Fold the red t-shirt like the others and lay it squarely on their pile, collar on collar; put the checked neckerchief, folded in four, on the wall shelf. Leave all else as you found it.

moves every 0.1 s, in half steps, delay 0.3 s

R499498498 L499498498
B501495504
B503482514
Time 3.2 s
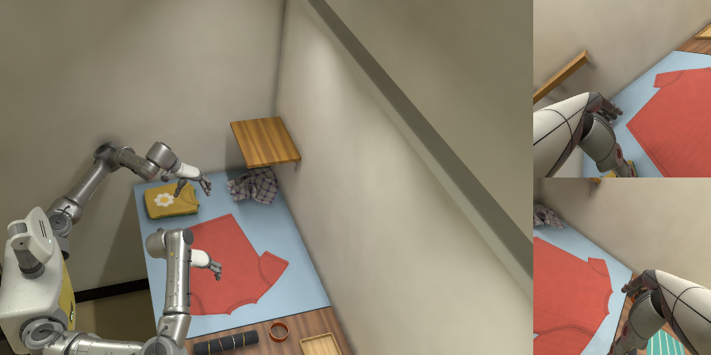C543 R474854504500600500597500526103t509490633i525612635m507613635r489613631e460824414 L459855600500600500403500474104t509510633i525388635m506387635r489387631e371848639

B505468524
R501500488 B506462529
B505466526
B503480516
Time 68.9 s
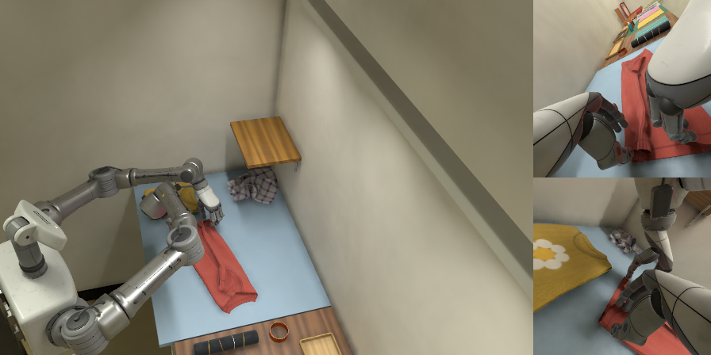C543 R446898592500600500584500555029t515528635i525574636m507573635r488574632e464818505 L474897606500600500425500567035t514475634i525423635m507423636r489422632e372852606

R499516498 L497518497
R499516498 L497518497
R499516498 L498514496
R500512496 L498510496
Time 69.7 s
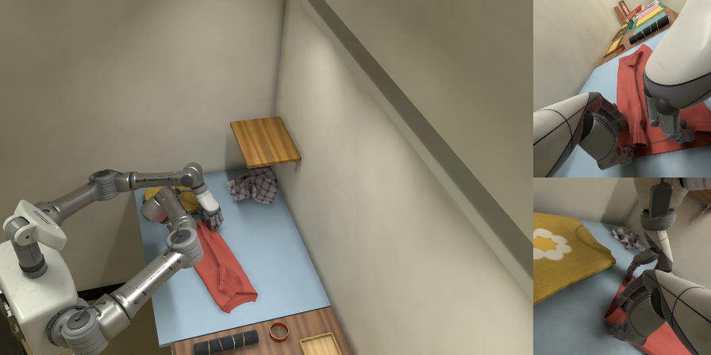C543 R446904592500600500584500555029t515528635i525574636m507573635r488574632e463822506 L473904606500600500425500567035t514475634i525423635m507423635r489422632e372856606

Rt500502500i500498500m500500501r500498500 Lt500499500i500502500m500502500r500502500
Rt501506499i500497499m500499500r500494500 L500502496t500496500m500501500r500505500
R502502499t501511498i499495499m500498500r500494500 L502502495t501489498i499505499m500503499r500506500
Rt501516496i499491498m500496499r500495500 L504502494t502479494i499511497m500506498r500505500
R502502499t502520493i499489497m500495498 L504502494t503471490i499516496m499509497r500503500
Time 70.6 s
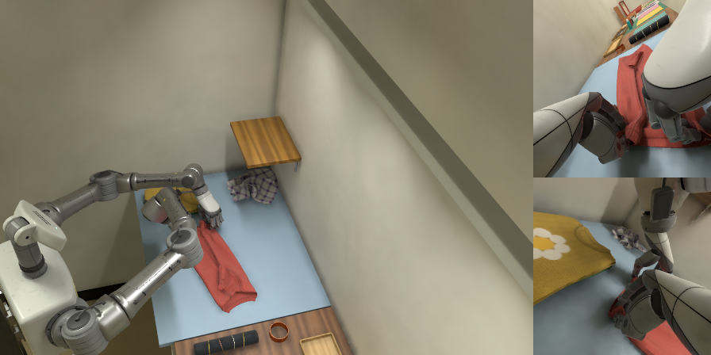C543 R447905593500600500584500555003t518546630i524564633m507567633r488567632e463823506 L474905605500600500425500567003t519452629i524435633m506431633r489429632e373856605

R504500498t501516493i498487496m500496499r500497500 L504498494t501484493i498514496m500507499r500504500
R502500499t501517492m500496499 L504500494t501483492i498514495m500507498r500503500
R502500499t501518492i498485495m500495499r500497499 L504500494t501482492i498515495m500508498r500503500
R502500499t501519491m500495499 L504500494t501481491m500508497r500503500
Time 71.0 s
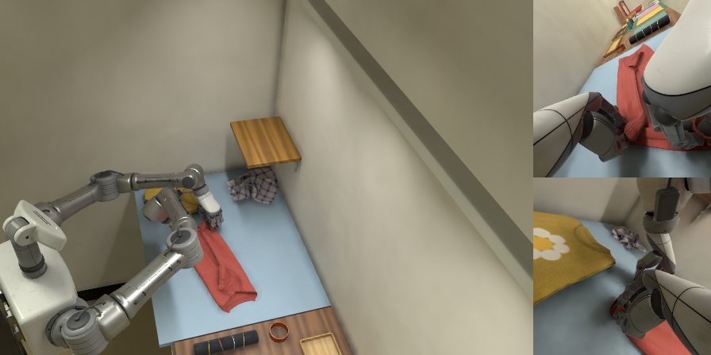C543 R448905593500600500584500555000t519548630i525564634m506563633r488564632e463823506 L475904605500600500425500567001t519452629i525435634m506434634r489434632e373856605

R504500500t501520491i498484494m500494499r500498500 L504500494t501481491i498516494
Rt502521490i498483494m500494498r500498500 L504500494t501480491m500509497
R502502499t502521490m500494498r500498500 L504500494t501480491i498516494r500501500
R502502499t502522489m500493497r500498500 Lt502480491
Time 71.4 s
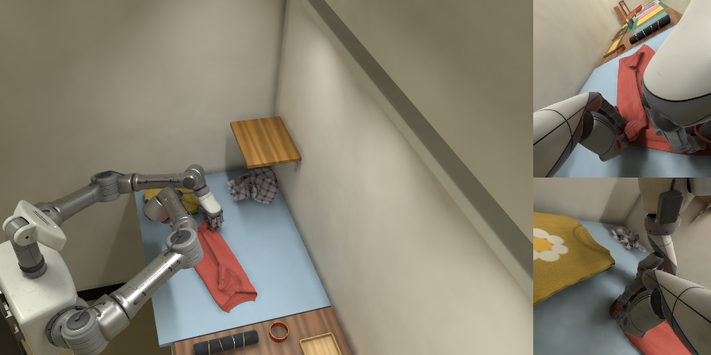C543 R448904594500600500584500554000t519548630i525563634m506561633r488561631e463823506 L476904604500600500425500567001t518452630i525436634m507435634r489438632e374856604

Rt502522489i496483493r500498500 Lt502479490i498517494m499509496r500502500
Rt502522489 L501502497t502478490i498518493m499510496
Rt502522489 Lt502478490
Rt502522489 Lt502478489i497518493
Rt502522489i498482492 Lt502477489r500501500
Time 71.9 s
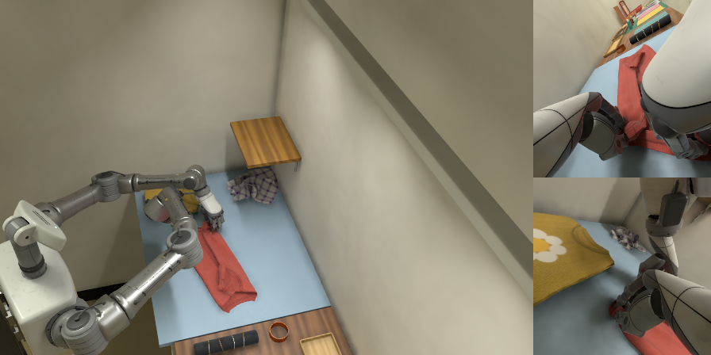C543 R449904594500600500584500554000t519549631i525563635m507561634r488559631e463823506 L477904603500600500425500567000t518452631i525436635m507435635r489440632e375856604

Rt502522489 Lt502477489m500511495
Rt502522489 Lt502477489
Rt502522489 Lt502477488i497519492
Rt502522489 Lt502477488r500501500
Rt502522489 Lt502477488
R499500498t502522489 L500500496t502477488
R501490497t502522489 L500490496t502477488
R501478497503500501500t502522489 L500480496503500501500t502477488e503484503
R502470495t502522489 L499470494t502477488
R502466490503500501500t502522489m499493497 L501464493503500501500t502477488
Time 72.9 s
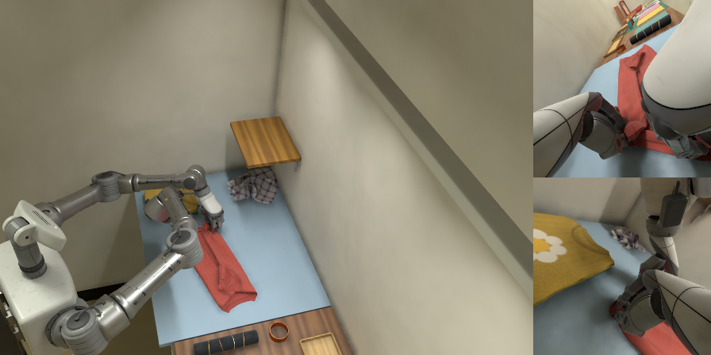C543 R449904594500600500584500554000t519549631i525563635m507561634r488558631e463823506 L477904603500600500425500567000t518452631i525436635m507436635r489442632e375856604

R503464488503500501500t502522489 L502464490503500501500t502477488
R505464487503498503500t502522489 L503466488503500501500t502477488
R509462485t502522489m500493497r500499500 L505464487503500501500t502477488
R507460482503500503500t502522489 L508462483503500501500t502477488
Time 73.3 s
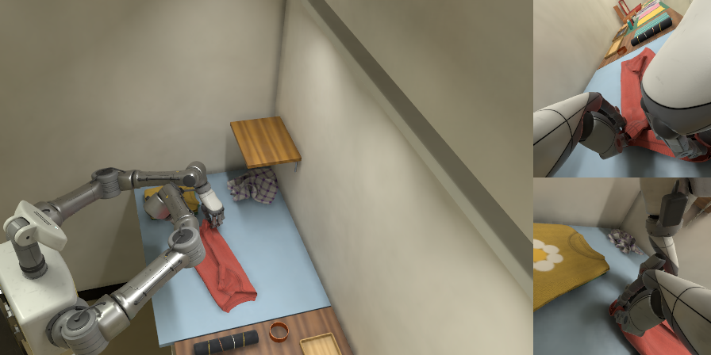C543 R449898593499600502584500554000t519549631i525563635m506561634r488558631e465820504 L477898603499600502425498567000t518452631i525436635m507436635r489442632e375852605

R510460478t502522489 L508462479503500503500t502477488
R513460475503500503500t502522489i497481492 L509460476505498502500t502477488
R514460472503500503500t502522489 L513460475505498502500t502477488
R516460467503500503500t502522489 L514462472505500502500t502477488
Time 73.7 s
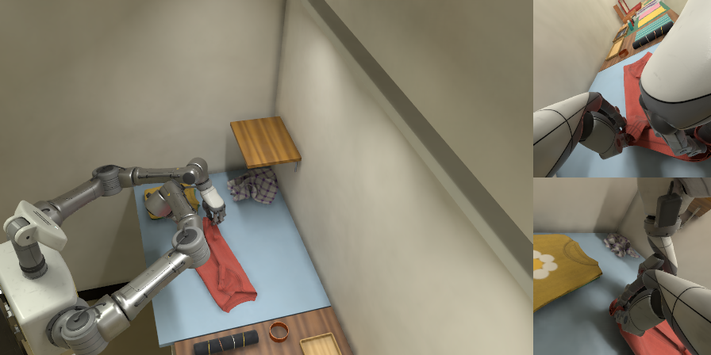C543 R451890590498600504584500555000t519549631i525563635m506560634r488558631e469815500 L479891600498600503425496566000t518452631i525436635m507436635r489442632e376849605

R519462463506500504500t502522488 L516462467505500502500t502477488
R521462460506500504500t502522488 L517464464505498502500t502477488
R522464457504500505500t502522489 L520464461506500504500t502477488
R524464452504500505500t502522489 L521466458506500504500t502477488
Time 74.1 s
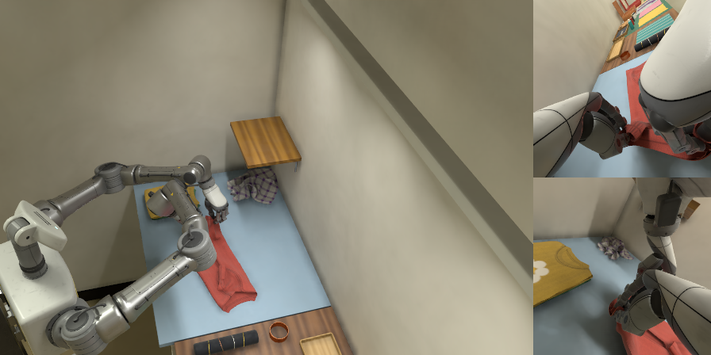C543 R455881584496600508584499555000t519549631i525563635m506560634r488557631e476808491 L482882594496600508425492566000t518452631i525436635m507436635r489442632e381843604

R527468448506500504500t502522489 L523466454506498504500t502477488
R528468446506500504500t502522488e536494438 L525468454506498504500t502477488
R529472443506500504500t502523488m500492497e536498433 L526472451506500504500t502477488
R531476442506500504500t502523488 L525476449508500503500t502477488
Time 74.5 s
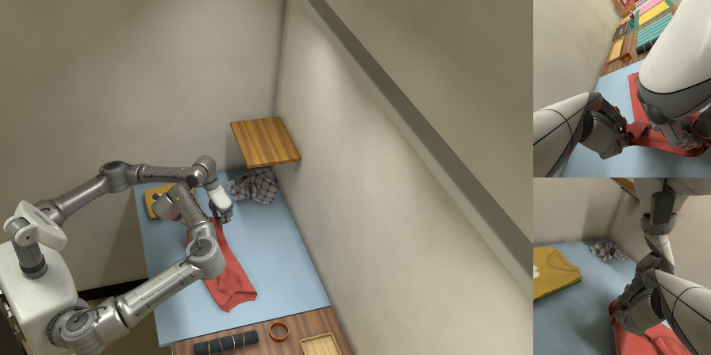C543 R459875576493599512584499555000t519549631i525563635m506560634r488557631e481804483 L486876587494599511425488565000t518452631i525436635m507436635r489442632e385840602

R532480440506500504500t502523489 L526480447508498503500t502477488
R533482437507500506500t502523488r500499500 L527482444507498501500t502477488
R533486437507500506500t502523488i496480492 L527486444508500503500t502477488e544480461
R534490434506500504500t502523488 L529490443508500503500t502477488e547476457
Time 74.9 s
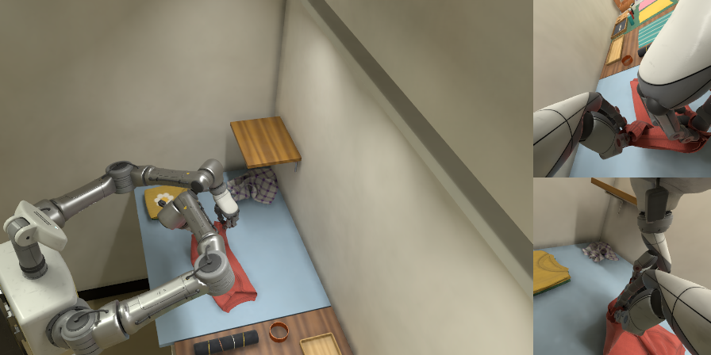C543 R467869562490598518584498555000t519549631i525563635m507560634r488557631e491802464 L492870576490598517424482563000t518452631i525436635m507436635r489442632e395834595

R532492435506500504500t502523488 L529492443508498503500t502477488
R533496437507500506500t502523488 L527496444508498503500t502477488
R534502439507500506500t502523488 L526500447506500504500t502477488
R533506437507500506500t502523488 L528504446507500501500t502477488
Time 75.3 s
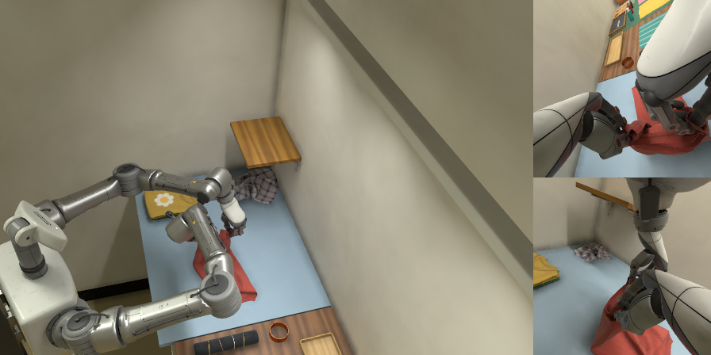C543 R474867549487596523584498555000t519549631i523563636m506560634r488556631e496802445 L499868564488597522425476561000t518452631i525436635m507436635r489442632e404829587

R530510440506500504500t502523488 L527510448507498501500t502477488
R529514443506500504500t502523488 L524512450508498503500t502477488
R528516446506500504500t502523488 L522514455508500503500t502477488
R526518447507500506500t502523488 L522518455505500502500t502477488
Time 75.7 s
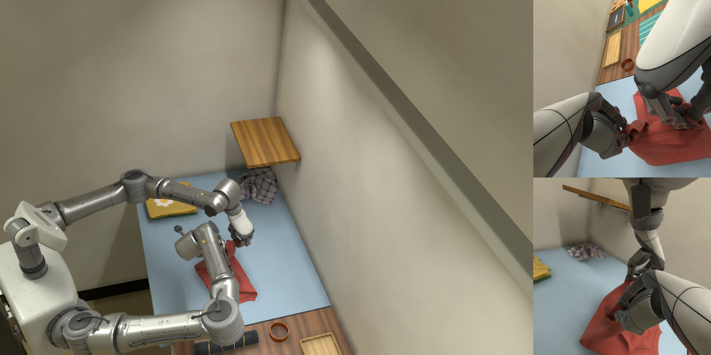C543 R481867538484595528584498555000t519549631i523563636m506560634r488556631e498804431 L505869554485595526425472559000t518452631i525436635m507436635r489442632e410828579

R525522449506500504500t502523488 L521522458505500502500t502477488
R523526453506500504500t502523488e490512443 L520524461507500501500t502477488
R521528458506500504500t502523488 L517524464507500501500t502476488
R519528463506500504500t502523488i498479491 L515526465505498502500t502476488
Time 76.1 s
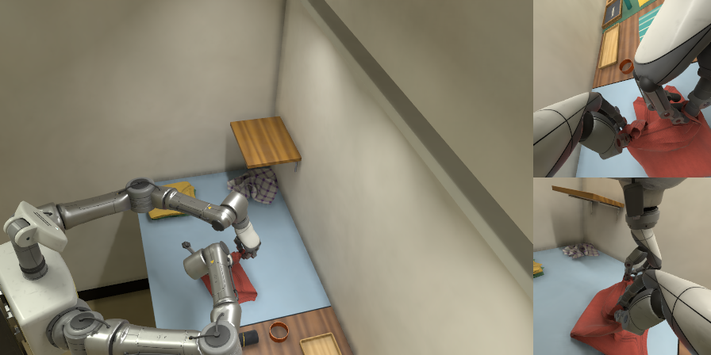C543 R488872525481592533584498555000t519549631i523563636m506560634r488556631e497808411 L511873544482593531425466557000t518452631i525436635m507436635r489442632e419828565

R516530467505500502500t502523488 L513528470505498502500t502476488
R515532469505500502500t502523488 L512530473505500502500t502476488
R514534472503500503500t502523488 L509532476504500500500t502476488
R511534475503500503500t502523488 L508532479504500500500t502476488e512502453
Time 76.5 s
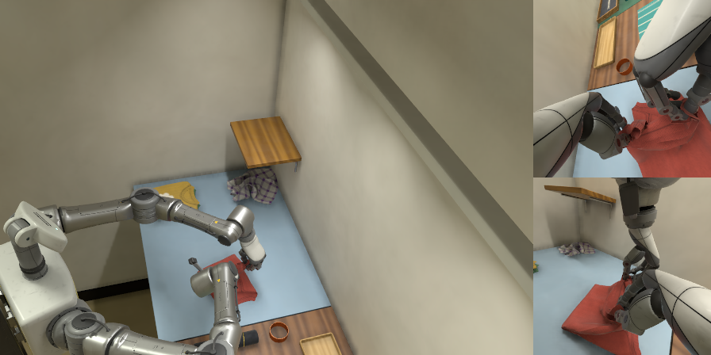C543 R492878518478590537584498555000t519549631i523564636m506560634r488556631e495810403 L515879537480592535426463555000t518452631i525436635m507436635r489442632e422829557

R508532479503502503500t502523488 L505532482504500500500t502476488e514494454
R507532482505502502500t502523488 L504530485504500500500t502476488e514498452
R505532487t502523488 L501530488t502476488e512502458
R504532489503500501500t502523488 L500530491503500501500t502476488m499511495e509504457
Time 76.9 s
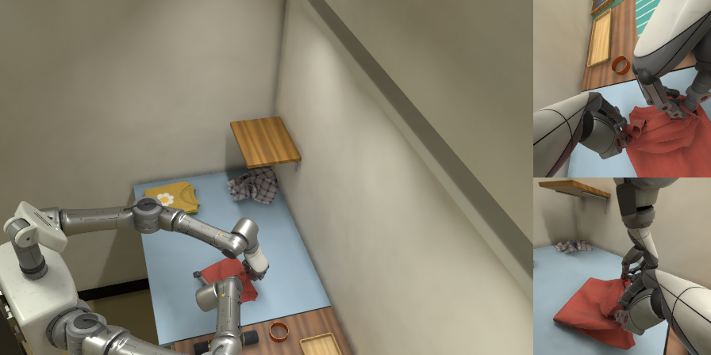C543 R496885512476589540584498555000t519549631i523564636m506560634r488556631e493813396 L518886532478590538426459554000t518452631i525436635m507436635r489442632e425830548

R501530493503500501500t502523488 L499528494t502476488e509506457
R499532494t502523488 L498528495502500499500t502476488e510516463
R499524498503500501500t502523488 L497522497502500499500t502476488e507516466
R497526497t502523488 L493524499t502476488
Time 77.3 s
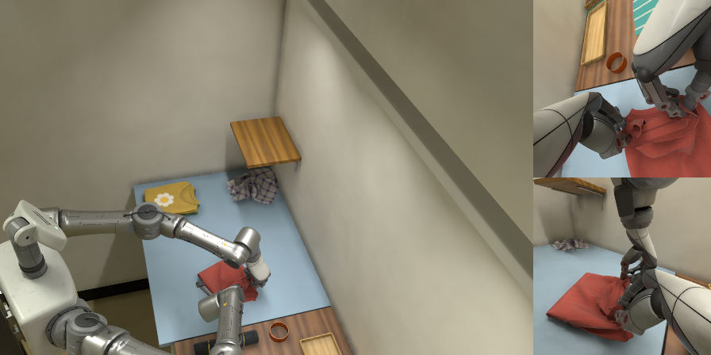C543 R497893509475587542584498554000t519549631i523564636m506560634r488556631e493816394 L519893530477589540427457553000t518452631i525436635m507436635r489442632e427830540

R497516499t502523488 L493514499502500499500t502476488
Rt502523488 Lt502476488
Rt502523488 Lt502476488
Rt502523488 Lt502476488
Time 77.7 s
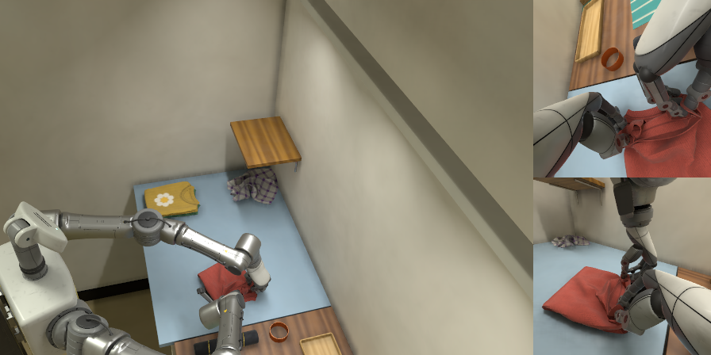C543 R498899508475587543584498554000t519549631i523564636m506560634r488556631e493821393 L520899529477588541427457552000t518452631i525436635m507436635r489442632e428833535

R497498499t502523488 Lt502476488
Rt502523488 Lt502476488
Rt502523488 Lt502476488
R496498502t502523488 Lt502476488
Rt502523488 Lt502476488
R496498502t502523488 Lt502476488
R496498502t502523488 Lt502476488
Rt502523488 Lt502476488
Rt502523488 Lt502479490i497517494m499510496
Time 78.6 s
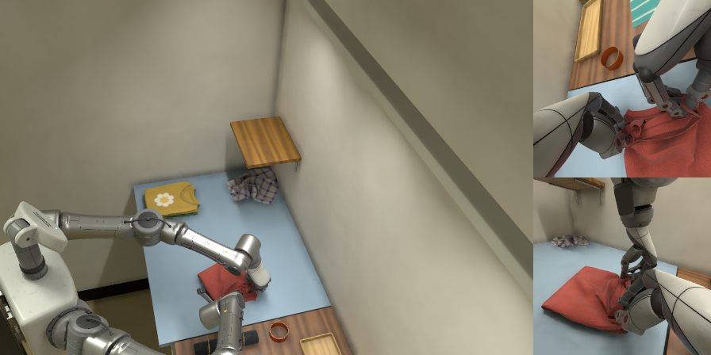C543 R498899508475587543584498554000t519549631i523564636m506560634r488556631e493821394 L520899529477588541427456552000t518452632i525436635m507436635r489442632e428833535

Rt501516493i499483494m500494498r500501500 Lt501485494i497514495m499508497
Rt499501500i501492498m500499500r500505500 Lt501488495i498512496
Rt498489503i501500500m500504501r500508500 Lt500493497i498509497m500505498r500499500
Rt498487503i501501500m500505501r500507500 L493496499t499502501i499503499m500502499r500495500
Rt498487502i500502499m500505500 Lt498509502i500499500m500499500r500493500
Rt499494501m500502500 Lt498510502i500499500
Rt500499500i500501500 Lt498509502
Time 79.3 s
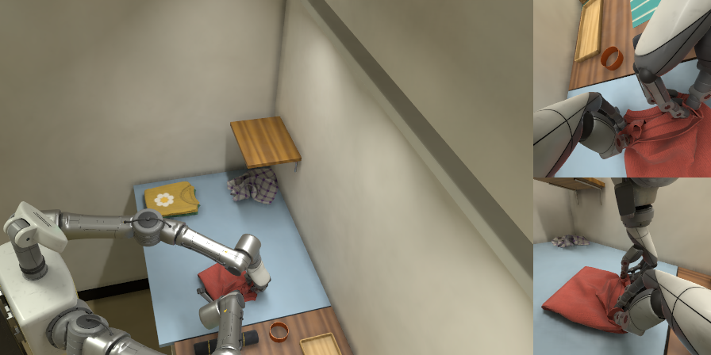C543 R498899509475587543584498554002t518544633i524562636m507562635r488562631e493821394 L520899529477588541427456552001t518454632i525437635m506437635r489442632e428833535

Rt500499500i500502500m500501500r500502500 Lt499505501i500499500m500499500
R496496502i500503500m500502500r500503500 Lt499504500i500497500m500497500r500497500
L492496501t500502500
R497496499
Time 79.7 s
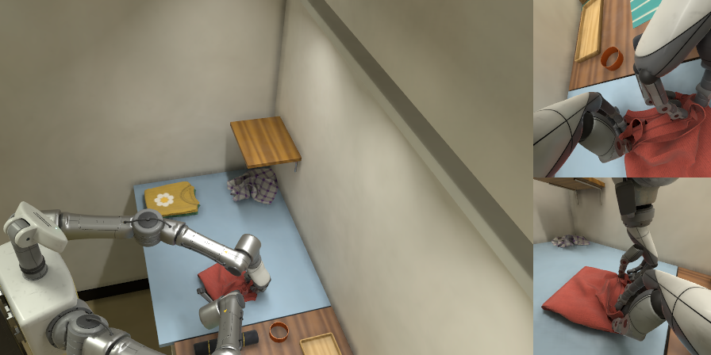C543 R498899509475587543584498554013t516536634i525565635m507565635r488565631e493821394 L520899529477588541427456552012t516464635i525436635m506436635r489435632e428833535

Rt500499500i500501500m500502500r500502500 Li500499500
Rt499497500i500503500m500503500r500503500 L493496499t500503500i500497500m500497500r500497500
R496496502m500503500
hold
